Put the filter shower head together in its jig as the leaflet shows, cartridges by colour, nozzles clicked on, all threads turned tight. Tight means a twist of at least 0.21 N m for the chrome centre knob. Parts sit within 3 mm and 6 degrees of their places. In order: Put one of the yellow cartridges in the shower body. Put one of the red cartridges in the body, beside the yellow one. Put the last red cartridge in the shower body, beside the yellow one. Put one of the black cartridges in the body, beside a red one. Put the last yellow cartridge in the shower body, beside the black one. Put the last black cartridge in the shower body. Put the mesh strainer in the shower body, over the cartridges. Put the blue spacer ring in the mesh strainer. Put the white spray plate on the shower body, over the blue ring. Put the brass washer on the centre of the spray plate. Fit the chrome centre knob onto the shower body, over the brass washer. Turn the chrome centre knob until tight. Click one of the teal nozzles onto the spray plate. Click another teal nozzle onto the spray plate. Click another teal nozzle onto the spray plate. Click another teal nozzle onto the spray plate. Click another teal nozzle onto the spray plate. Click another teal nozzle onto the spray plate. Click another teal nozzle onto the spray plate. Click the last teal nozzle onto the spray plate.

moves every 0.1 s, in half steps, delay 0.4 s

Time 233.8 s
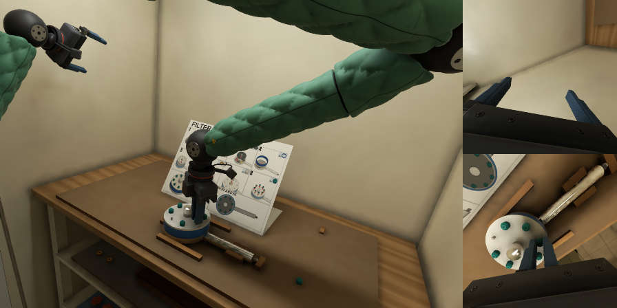C519 R492603402500600500553500415014e574476340 L388504477529522593443582499110e334594363

hold
R498504497
hold
R498508497
R498512497
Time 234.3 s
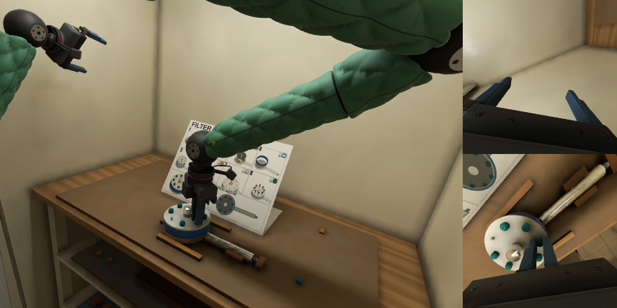C519 R492603402500600500553500415014e574476341 L388504477529522593443582499110e334594363

R498516497
R498520497
R498520497
R498524497
R498530497
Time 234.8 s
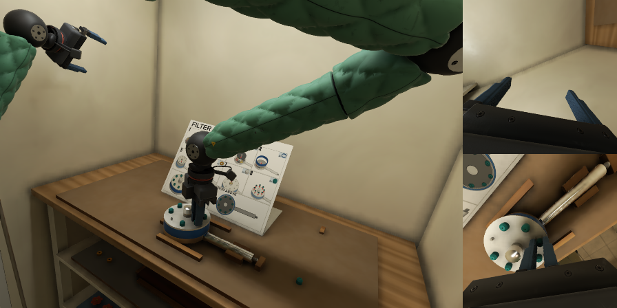C519 R492604402500600500553500415014e574477341 L388504477529522593443582499110e334594363

R498532497
R499496498500500500500
L499498498
hold
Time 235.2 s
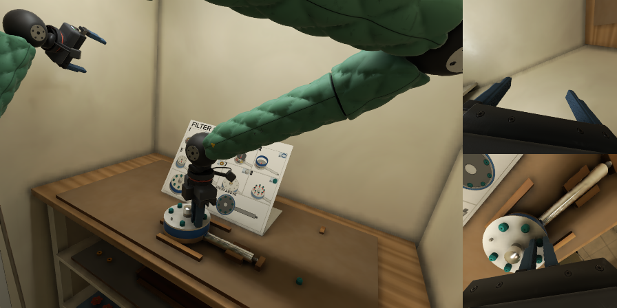C519 R491605402500600500553500415014e574477342 L388504476529522593443582499110e334594363

hold
hold
hold
R496492498
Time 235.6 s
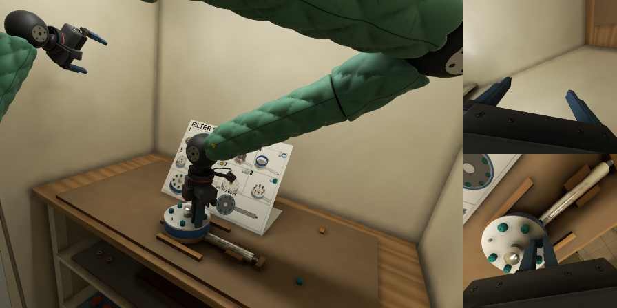C519 R492605402500600500553500415014e574477341 L388504477529522593442582499110e334594363

R496490498
hold
hold
hold
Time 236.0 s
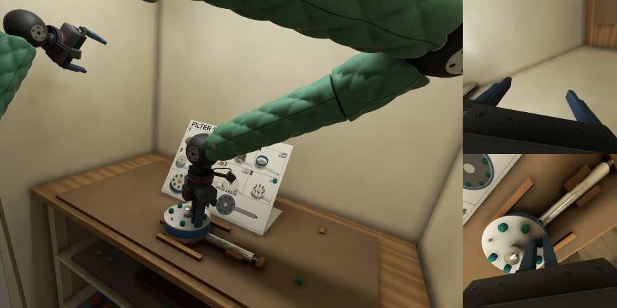C519 R491605402500600500553500415014e574477341 L388504477529522593443582499110e334594363

R498496497
hold
hold
hold
R499494498500500500510
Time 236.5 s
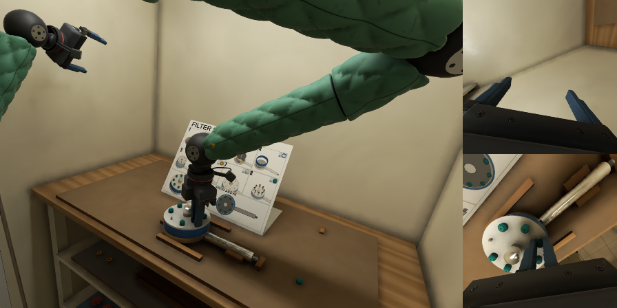C519 R491605402500600500553500415014e574477341 L388504477529522593443582499110e334594363

hold
hold
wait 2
R500486497
R505468494500500500506
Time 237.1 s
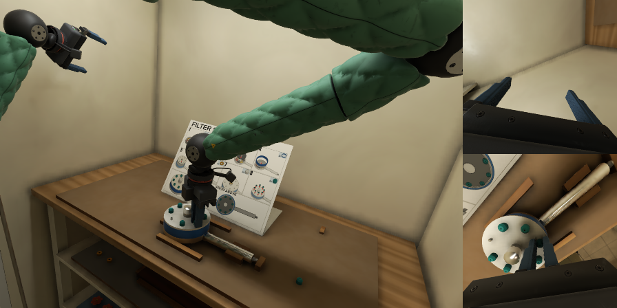C519 R491605402500600500553500415024e574477341 L388504477529522593443582499110e334594363

R535464480
R570476464
R601492450
R617506445
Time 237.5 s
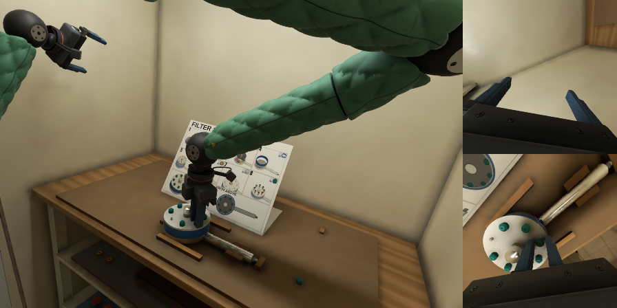C519 R492603402500600500553500415030e574475339 L388504477529522593443582499110e334594363

R620514446
R623518443e494450439
R623518443e493454445
R620516446e493460458
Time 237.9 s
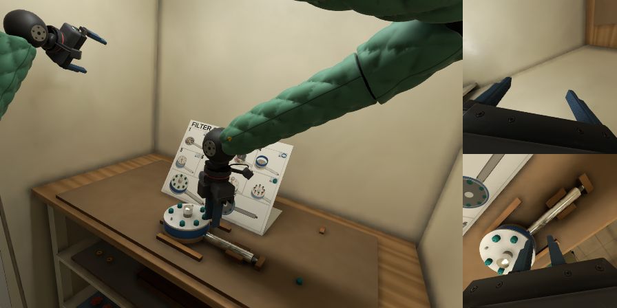C519 R508599394500600500553500415030e575461323 L388504476529522593443582499110e334594363

R619516444e493466468
R611516447
R590516456
R568516468
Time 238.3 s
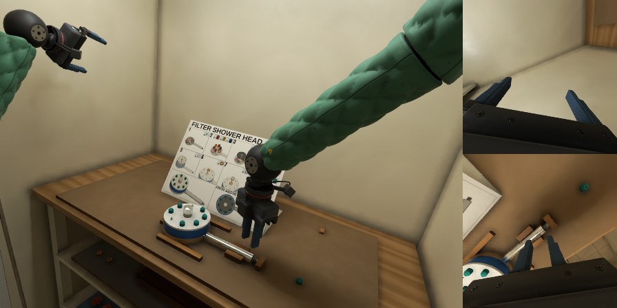C519 R534604383500600500553500415030e573450311 L388504477529522593443582499110e334594363

R540518480
R519520488
R502514496
hold
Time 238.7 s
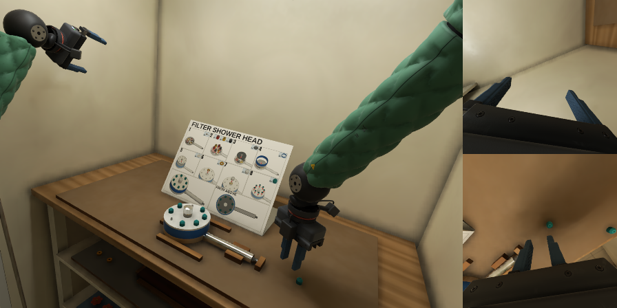C519 R556608373500600500553500415030e572446307 L388504476529522593443582499110e333594363

hold
hold
hold
hold
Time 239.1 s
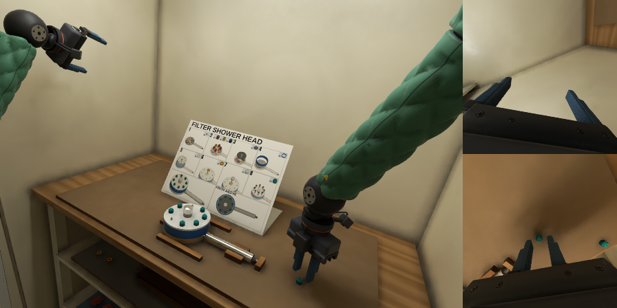C519 R560612371500600500553500415030e573447309 L388504477529522593443582499110e333594363

hold
R497496500
hold
hold
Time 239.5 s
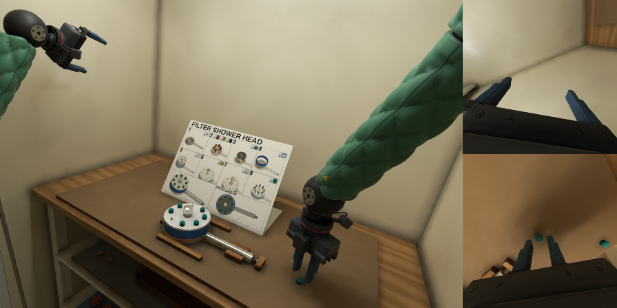C519 R560612371500600500553500415030e573447309 L388504477529522593443582499110e333594363

R496504498
R496514498
R496520498
R499518498
R499514498
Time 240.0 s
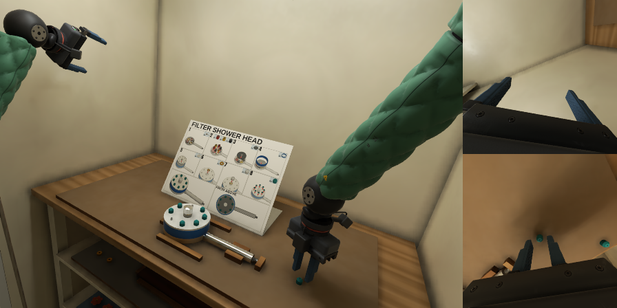C519 R560612371500600500553500415030e573447309 L388504477529522593443582499110e333594363

R498510497
hold
hold
hold
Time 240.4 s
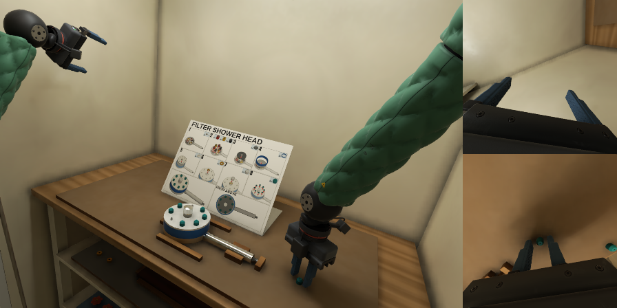C519 R560616371500600500553500415030e574450312 L388504477529522593443582499110e333594363

R496498498500500500471
hold
R499498498
hold
hold
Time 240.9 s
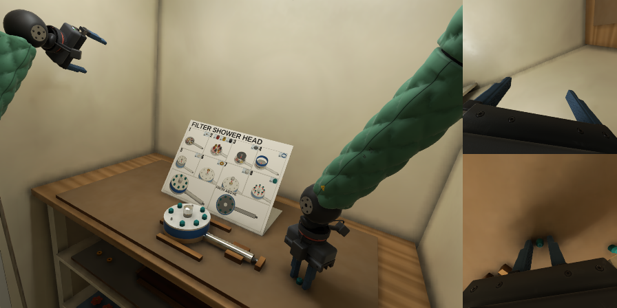C519 R560617371500600500553500415030e574451312 L388504477529522593443582499110e333594363

hold
R492482499
R481466505
R452454517
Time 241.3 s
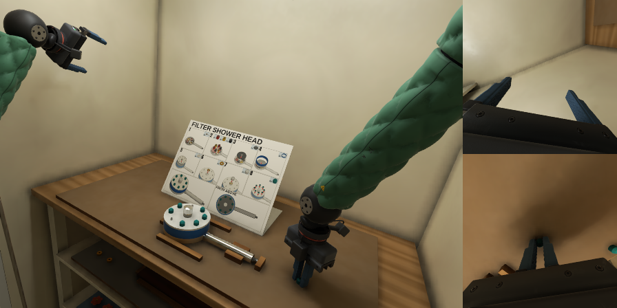C519 R560617371500600500553500415014e574451312 L388504477529522593443582499110e333594363

R425448530
R402442540e501504494
R396440542e502510499
R393440542e503514508
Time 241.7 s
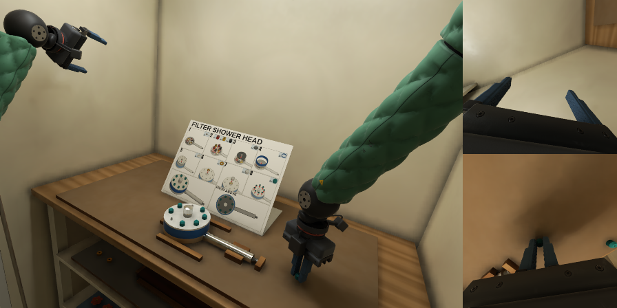C519 R556612373500600500553500415014e573448310 L388504477529522593443582499110e333594363

R391442546e505524519
R391452556
R392464563
R399482572
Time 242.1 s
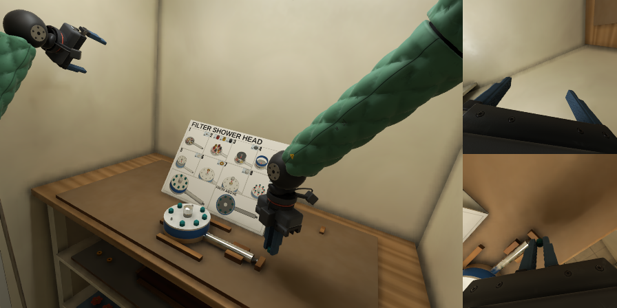C519 R535600382500600500553500415014e573449309 L388504477529522593443582499110e333594363

R401496584
R407508589
R410514590
R418514583
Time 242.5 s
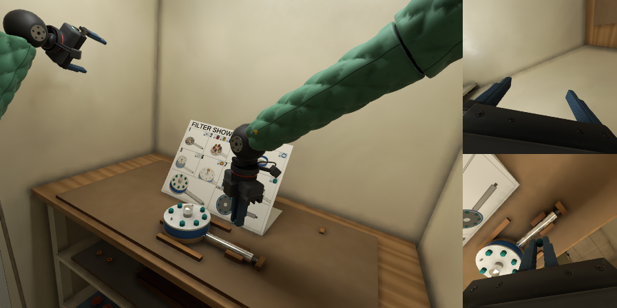C519 R513593395500600500553500415014e575458320 L388504477529522593443582499110e334594363

R426514575
R442516560
R456518541
R474518522
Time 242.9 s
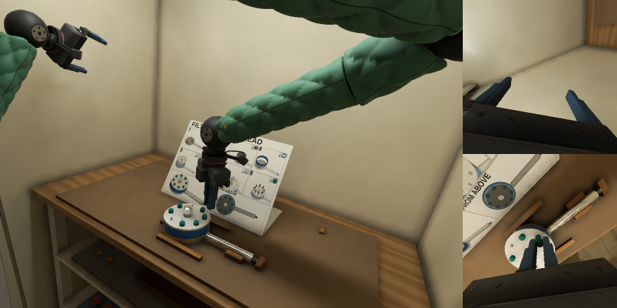C519 R495596414500600500553500415014e574475342 L388504477529522593443582499110e334594363

R489516509
R497510500e498500514
Re499498508
hold
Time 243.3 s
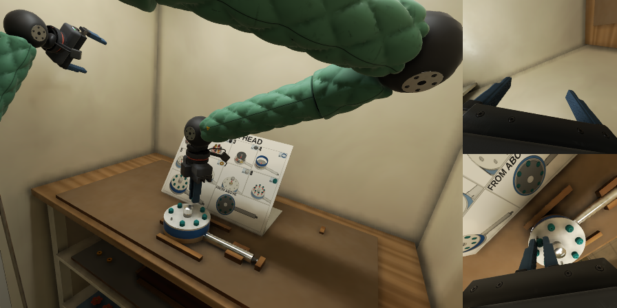C519 R485600424500600500553500415014e571485354 L388504477529522593443582499110e334594363

hold
hold
hold
hold
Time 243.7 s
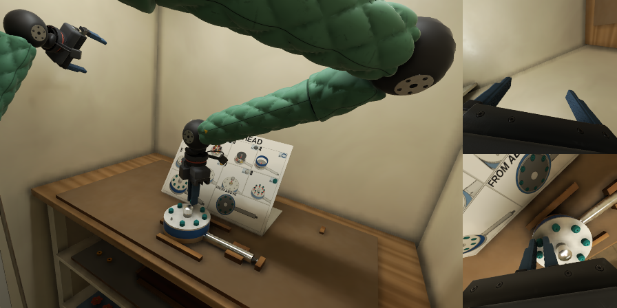C519 R485601424500600500553500415014e571485356 L388504477529522593443582499110e334594362

R500500497
R502502496
R499504496
R498504497
R498506497
R499506498
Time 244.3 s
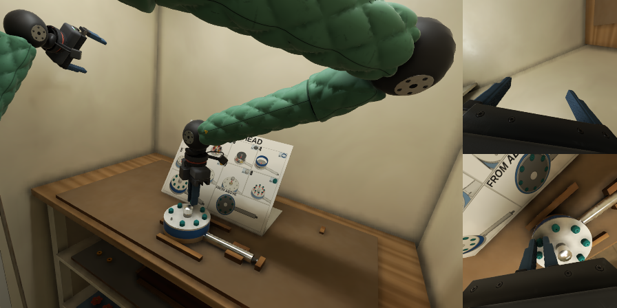C519 R485602424500600500553500415014e571485355 L388504477529522593443582499110e334594362

hold
hold
hold
R498506497
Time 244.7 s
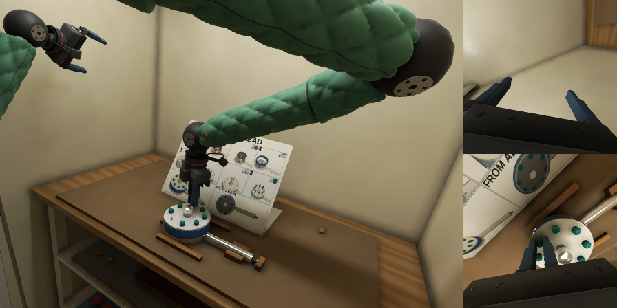C519 R485603424500600500553500415014e570486356 L388504477529522593443582499110e334594362

R498510497
R499514496
R499518496
R499522498
R499526498
R499530498
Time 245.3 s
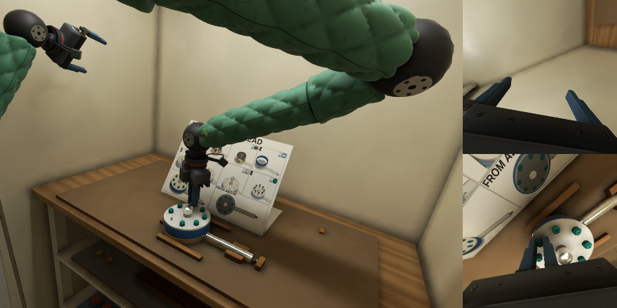C519 R485604424500600500553500415014e570486356 L388504476529522593443582499110e334594362

R499528498
R499532498
R499498498
hold
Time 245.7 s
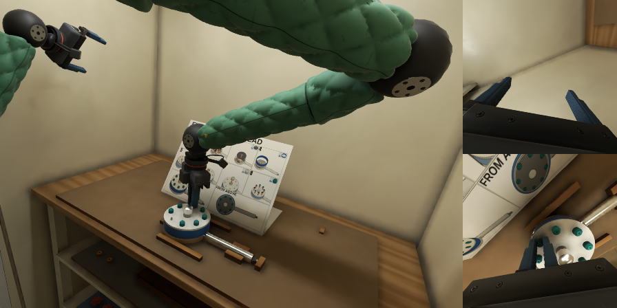C519 R485605424500600500553500415014e570487356 L388504476529522593443582499110e334594363

hold
hold
L495496494
hold
